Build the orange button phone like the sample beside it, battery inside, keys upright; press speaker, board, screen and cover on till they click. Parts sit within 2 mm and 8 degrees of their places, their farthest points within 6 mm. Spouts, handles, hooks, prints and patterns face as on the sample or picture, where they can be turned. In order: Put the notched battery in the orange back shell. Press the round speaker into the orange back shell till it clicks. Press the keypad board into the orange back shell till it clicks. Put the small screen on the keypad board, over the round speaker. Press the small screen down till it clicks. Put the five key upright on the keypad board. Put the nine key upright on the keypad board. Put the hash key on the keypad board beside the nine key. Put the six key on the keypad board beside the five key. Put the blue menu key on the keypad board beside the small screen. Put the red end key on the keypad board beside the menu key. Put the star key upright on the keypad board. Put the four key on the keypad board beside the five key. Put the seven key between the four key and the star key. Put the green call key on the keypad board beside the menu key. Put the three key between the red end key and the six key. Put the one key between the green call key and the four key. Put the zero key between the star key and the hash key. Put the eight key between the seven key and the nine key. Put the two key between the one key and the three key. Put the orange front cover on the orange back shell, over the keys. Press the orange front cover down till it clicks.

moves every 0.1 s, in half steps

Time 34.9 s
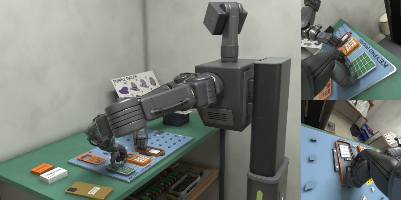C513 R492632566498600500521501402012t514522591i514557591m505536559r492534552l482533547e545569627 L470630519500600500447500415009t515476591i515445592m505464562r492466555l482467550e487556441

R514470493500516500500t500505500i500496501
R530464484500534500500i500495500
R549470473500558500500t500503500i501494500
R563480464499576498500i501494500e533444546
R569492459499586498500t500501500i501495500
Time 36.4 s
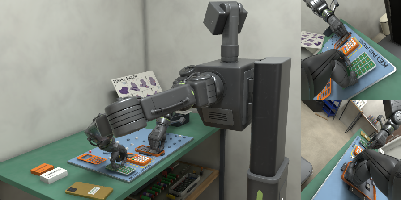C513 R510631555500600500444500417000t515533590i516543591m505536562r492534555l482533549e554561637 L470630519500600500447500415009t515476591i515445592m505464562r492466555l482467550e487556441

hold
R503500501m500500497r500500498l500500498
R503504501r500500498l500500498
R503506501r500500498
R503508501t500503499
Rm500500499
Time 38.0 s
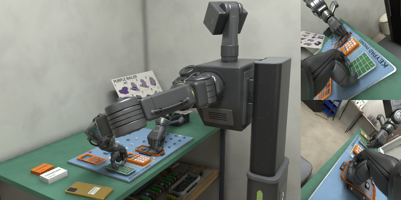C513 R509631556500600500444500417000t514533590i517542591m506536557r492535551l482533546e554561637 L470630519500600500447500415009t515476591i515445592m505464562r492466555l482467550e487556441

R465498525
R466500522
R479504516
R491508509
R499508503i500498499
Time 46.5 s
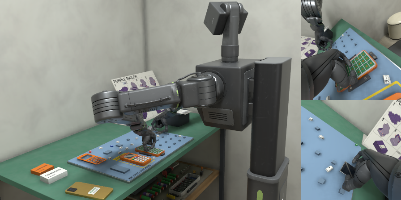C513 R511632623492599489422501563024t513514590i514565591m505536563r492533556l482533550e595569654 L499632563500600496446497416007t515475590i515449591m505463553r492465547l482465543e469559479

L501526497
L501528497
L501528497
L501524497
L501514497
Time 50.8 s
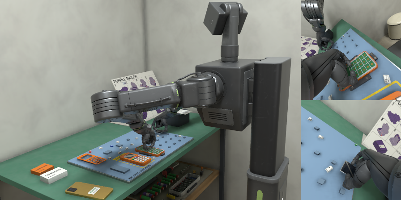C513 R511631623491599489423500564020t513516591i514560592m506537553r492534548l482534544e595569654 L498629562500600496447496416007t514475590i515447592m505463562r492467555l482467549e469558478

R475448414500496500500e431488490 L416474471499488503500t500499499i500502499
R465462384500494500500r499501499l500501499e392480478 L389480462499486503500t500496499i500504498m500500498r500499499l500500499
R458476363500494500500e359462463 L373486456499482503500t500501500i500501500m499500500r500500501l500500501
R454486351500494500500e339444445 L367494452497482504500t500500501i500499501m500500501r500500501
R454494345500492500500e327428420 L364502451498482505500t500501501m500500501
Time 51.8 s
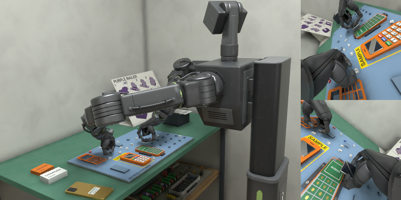C513 R494626573492599489418500557020t513516591i514560592m506538553r491535547l482536543e544551628 L455630548498600494464494407005t515473590i515448592m505464562r492466556l482467550e472558467

R489524454
R498516477
L503500501
hold
R502500499
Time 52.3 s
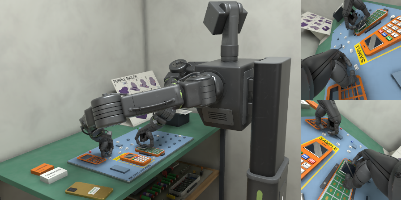C513 R493629567492599489418500557020t513516591i514560592m506538553r491535547l482536543e539552622 L454631548497600493465493407005t515473590i515448592m505463562r492466556l482467550e472559467

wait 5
R504498503 L505496502
hold
hold
L503498501
hold
R503500501
hold
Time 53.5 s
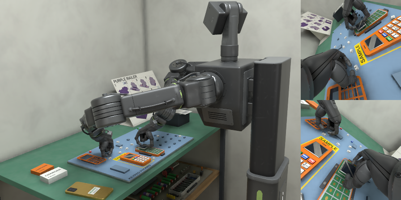C513 R493629567492599489418500557020t513516591i514560592m506538553r491535547l482536543e539552622 L454631548497600493465493407005t515473590i515448592m505463562r492466556l482467550e472559467

R503502501
R503506501499504498500
R503508501
R503508501497504499500
R503506501
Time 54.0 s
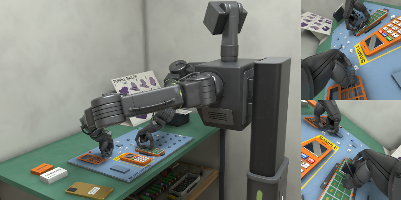C513 R493630567493599488419501558020t513516591i514560592m506538553r491535547l482536543e539553622 L454631548497600493465493407005t515473590i515448592m505463562r492466556l482467550e472559467

hold
hold
R503500501
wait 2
Rt500504499i501496499r500501500
Rt500500499i500500501r500500499
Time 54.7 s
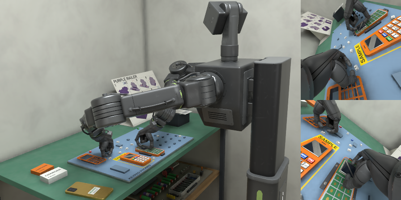C513 R493631567493599488419501558020t513516591i514560592m506538553r491535547l482536543e540554622 L454631548497600493465493407005t515473590i515448592m505463562r492466556l482467550e472559467

Rt500499500i500501500r500499500
Rt500498500i500502500r500499500
hold
Rt500499500i500502500m500500502r500500501l500499501
R503496501t500501500m500499505r500500505l501498502
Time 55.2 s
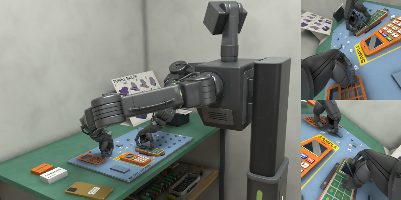C513 R493631567493599488419501558023t513515591i514562592m506538553r492534547l482535543e540554622 L454631548497600493465493407005t515473590i515448592m505463562r492466556l482467550e472559467

R503492501m500498506r500500504l501497503
R503492501t501506499i500495499m500499508r500500507l501498506
hold
Rl500500504
Rt500502500i500498500
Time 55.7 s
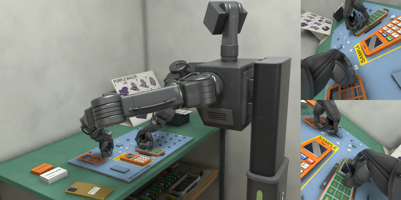C513 R493630567493599488419501558014t514520590i514558591m506536562r492534555l482532549e540553622 L454631548497600493465493407005t515473590i515448592m505463562r492466556l482467550e472559467

Rt500502500
Rt499499500i500498500
Rt500502499i501495499m500500498r500500498l500501498
Rt500499500i500499500m500501500r500499500l500501500
Rt501501500i500502500
Rm500500501r500500501l500500501
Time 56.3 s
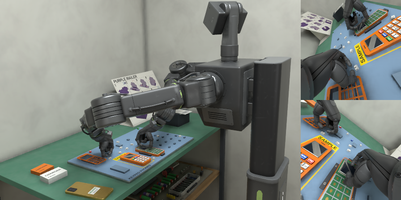C513 R493630567493599488419501558012t514521590i515555591m506537562r492533555l482533550e540553622 L454631548497600493465493407005t515473590i515448592m505463562r492466556l482467550e472559467

R503502501
R503510501
R503516501
R502520499
R502524499t499499501
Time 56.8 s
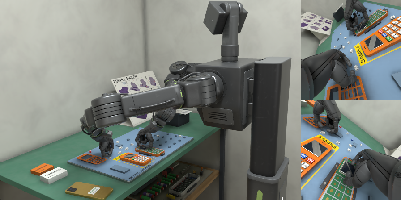C513 R493631567492599488419501558012t515523589i515557590m506536562r492534555l482533550e540554622 L454631548497600493465493407005t515473590i515448592m505463562r492466556l482467550e472559467

R503526501i499500502
R503526501t500501501i500500501
Rt500503501i500497501m500500498r500500498l500500499
R503518501i500498501r500500499
R503504501t499499502i499500502m500500499e497498495
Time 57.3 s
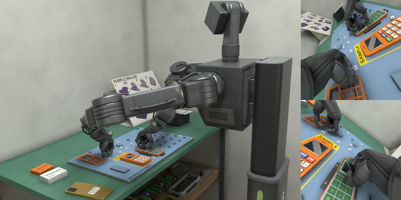C513 R493632567492599487419501558009t515525587i515555588m506537561r492534554l482533549e540555622 L454631548497600493465493407005t515473590i515448592m505463562r492466556l482467550e472559467

R503494501t499496503i499503503m500500501r500500501l501500501e496488497
R503490501t499495503 Le500500500
R503488501t499495503i499505503r500500501
R504490500t499496503
Rt500499501i500501501
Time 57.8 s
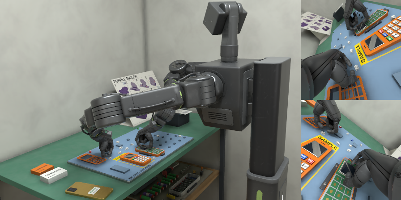C513 R492630567493599488419501558015t514520591i514559592m506536562r492534555l483533550e539553622 L454631548497600493465493407005t515473590i515448592m505463562r492466556l482467550e472559467

hold
hold
hold
R503490501
R499482503502500499500t500503500i500497500
R475478512504496498500t501505500i501494500
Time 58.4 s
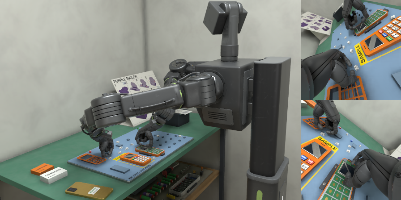C513 R492629567493599488419501558013t514521591i514558592m506536562r492534555l483533550e539552622 L454631548497600493465493407005t515473590i515448592m505463562r492466556l482467550e472559467

R442480523509492496500
R403486539514488493500i500494500
R375494550518484491500i500496500e480492467
R379510548516484492500t500502500e479506464
R402526540513488494500t499502499e482530466
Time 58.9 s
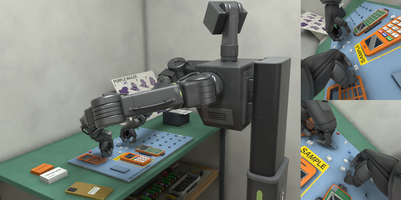C513 R472628575500600497414501551005t515526591i515551592m506536562r492534555l483533550e537549618 L454631548497600493465493407005t515473590i515448592m505463562r492466556l482467550e472559467

R441528525508492498500e491538482
R471520514i501497498l500500499e496538491
R492512506i500500499l500499500e503526501
Ri500499499
Rt501503499i500497499m500500499r500500499l500500499
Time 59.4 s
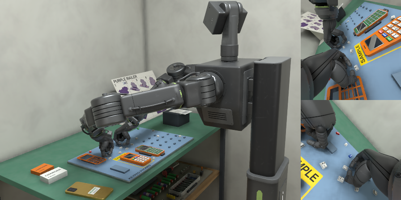C513 R467631578500600500413500549003t514527590i515549591m506536562r492534555l482532550e536555616 L454631548497600493465493407005t515473590i515448592m505463562r492466556l482467550e472559467

R503500501t501500500i500500501m500500501r499500500l500501500
Rt501501501i500502501r500500501
Rt500500501r500500501l500500501
R501500497
R498504490500498500500e496516491
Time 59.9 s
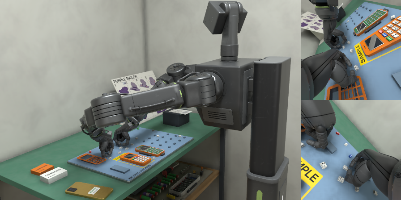C513 R466632578500600500413500549003t515528591i515551592m506536563r492534556l482533550e536556616 L454631548497600493465493407005t515473590i515448592m505463562r492466556l482467550e472559467

R497508488e495524489
R498510490e499528494
R500506496e502524499
hold
hold
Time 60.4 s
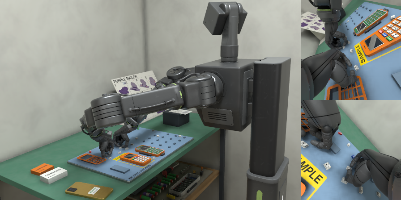C513 R466633576500600500412500548003t515528591i515551592m506536563r492534556l482533550e536560615 L454631548497600493465493407005t515473590i515448592m505463562r492466556l482467550e472559467

hold
Rt500505500i500495500
hold
Rt500505500i501495500
Rt500500499i500499499
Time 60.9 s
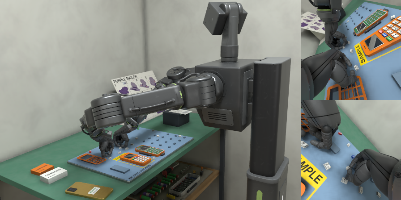C513 R466633576500600500412500548000t515531591i516548593m506536563r492534556l482533550e536560616 L454631548497600493465493407005t515473590i515448592m505463562r492466556l482467550e472559467

Rt500501498i500497498m500500498r500500498l500500499
Rl500500498
Rt500503499m500500497r500500497
Rl501500498
hold
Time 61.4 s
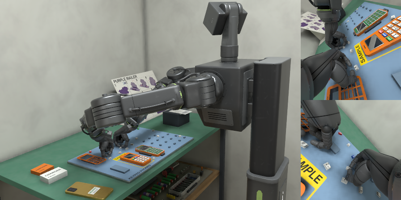C513 R466633576500600500412500548000t514530591i515547592m506537560r492534553l482533548e536560616 L454631548497600493465493407005t515473590i515448592m505463562r492466556l482467550e472559467

hold
R503490501
R503482501500498500500
R510474498499484498500m500500499r500501499l500501499
R517470494498466496500
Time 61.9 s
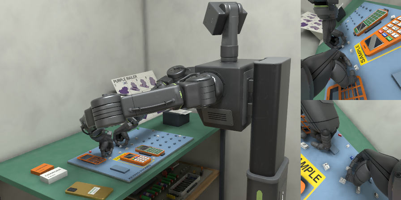C513 R466631576501600500410501544000t514531591i515547592m506537559r492534552l482534547e536559617 L454631548497600493465493407005t515473590i515448592m505463562r492466556l482467550e472559467

R530470488498442492500
R537470485497420488500e526462545
R545476479499404487500e525458544
R549482477499396487500
R551488476501390488500
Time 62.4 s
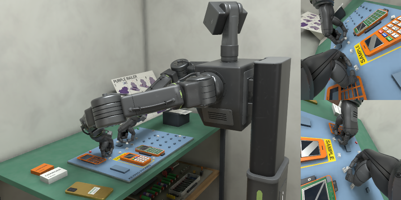C513 R474626573509600502401509487000t514531591i515547592m506537559r492534552l482534547e541551625 L454631548497600493465493407005t515473590i515448592m505463562r492466556l482467550e472559467

R551488476501390488500
R552490475501388493500
R552492475502388495500
R554496474501388497500
R555498476499388498500
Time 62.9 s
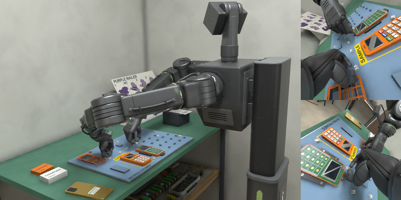C513 R484625568508599512439515422000t514531591i515547592m506537559r492534552l482534547e544550629 L454631548497600493465493407005t515473590i515448592m505463562r492466556l482467550e472559467

R554500474496386500500
R555502476493386499500e499556494
R555504476491386500500e492552484
R555504476490388498500e490544478
R555506476488388497500e483540468
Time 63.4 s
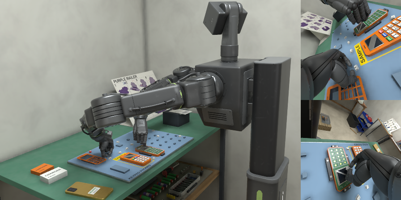C513 R494625563498599511512511401000t514531591i515547592m506537559r492535552l482534547e544560628 L454631548497600493465493407005t515473590i515448592m505463562r492466556l482467550e472559467

R556508478487388495500e473532457
R552510480486394493500e469510453
R546512481488404493500e460490444
R537510485492422493500e465474450
R528508489495442494500e470472455
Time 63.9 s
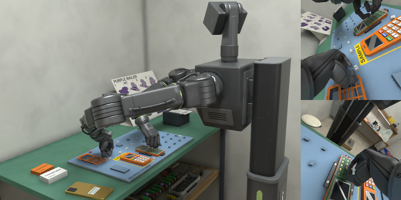C513 R503628559499600501571502430000t514531591i515547592m506537559r492535552l482534547e538562619 L454631548497600493465493407005t515473590i515448592m505463562r492466556l482467550e472559467

R517508494496466495500e478478466
R510508498e489484481
R504506500500494500500
hold
hold
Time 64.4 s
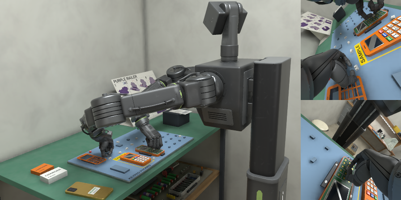C513 R504629558500600500579500438000t514531591i515547592m506537559r492535552l482534547e536558615 L454631548497600493465493407005t515473590i515448592m505463562r492466556l482467550e472559467

R504500500500500500500t501503498
hold
hold
R503498501
hold
R502502499502500499500
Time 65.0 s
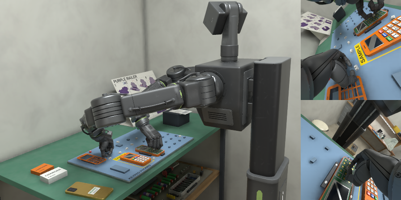C513 R504629558500600500579500438000t515531591i515547592m506537559r492535552l482534547e536558615 L454631548497600493465493407005t515473590i515448592m505463562r492466556l482467550e472559467

R501506497e496516491
R501508497e499524494
R502508499t500502499i500498499e501526497
Rt500501500i500499500
Rt500499500i500501500
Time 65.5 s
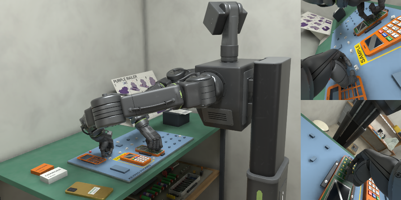C513 R504631558501600501579500438000t515530591i515547592m506537559r492535552l482534547e536561615 L454631548497600493465493407005t515473590i515448592m505463562r492466556l482467550e472559467

Rt500498500i500502500
Rt500497500i500503500
Ri499504500m500500502r500500502l500500501
Rt500498500m500500503
Rr500499502l500500501
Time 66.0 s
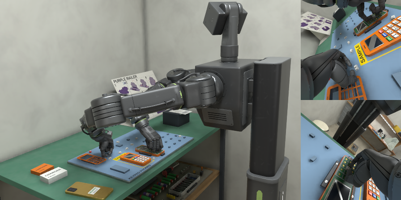C513 R504631558501600501579500438004t515528591i515551592m506536560r492534553l482534548e536562615 L454631548497600493465493407005t515473590i515448592m505463562r492466556l482467550e472559467

Rr500500502l500500501
Rm499500501l500500501
Rr500500501
hold
Rl500499501
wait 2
R503490501
R502482495500504500500t500502500i500498500e496484497
R496476469500528500500t500502499i500497499m500500499e496480497
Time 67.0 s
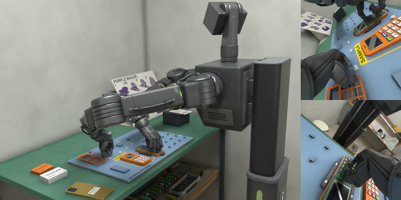C513 R504630558501600501578500438004t515527591i515552592m505536562r492534555l482533550e536561615 L454631548497600493465493407005t515473590i515448592m505463562r492466556l482467550e472559467

R489478439500556500500t500501500i500498500m500500501e496484495
R485498416499578503500m500500501e498506496
R484518410499584503500e503534496
R488524433498564501500e509546500
R496518462498538501500i500500499e506540499
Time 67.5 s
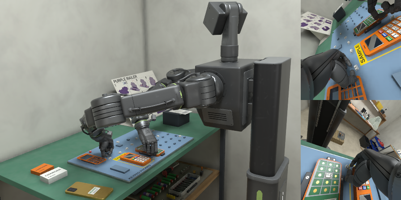C513 R501629545500600501547501412002t515528591i515551592m505536562r492534555l482533550e536562614 L454631548497600493465493407005t515473590i515448592m505463562r492466556l482467550e472559467

hold
R503504496498506501500
hold
hold
hold
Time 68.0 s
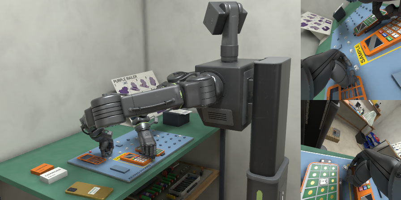C513 R500631542500600500537500407003t515528591i515551591m505536562r492534555l482533550e536565614 L454631548497600493465493407005t515473590i515448592m505463562r492466556l482467550e472559467

R510504502
R516508506
R516510506
R511508504
hold
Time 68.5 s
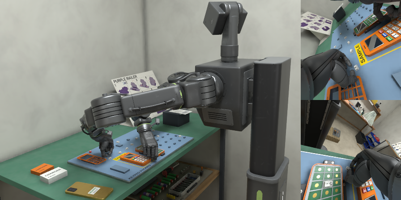C513 R502633542500600500537500407003t515528591i515551591m505536562r492534555l482533550e537566616 L454631548497600493465493407005t515473590i515448592m505463562r492466556l482467550e472559467

hold
R503500501
Rt500505500i501495500
hold
hold
Rt500500499i500499499
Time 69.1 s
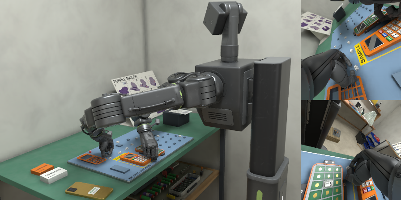C513 R502633542500600500537500407000t514531591i516548592m505536562r492534555l482533550e537566616 L454631548497600493465493407005t515473590i515448592m505463562r492466556l482467550e472559467

Rt500501498i500498498m500500498r500500499l501500499
Rr500500498
Ri500498499m500500497l500500498
Rr500500498
Rm500500498
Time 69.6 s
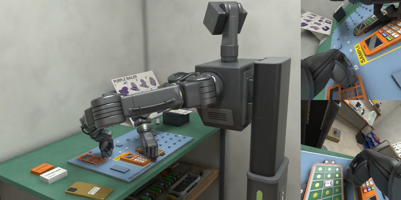C513 R502633543500600500537500407000t514530590i515547591m505536560r492534553l482533548e537566616 L454631548497600493465493407005t515473590i515448592m505463562r492466556l482467550e472559467

hold
hold
R503490501
R505480506500494500500
R516466534500470500500
R529458566498444501500
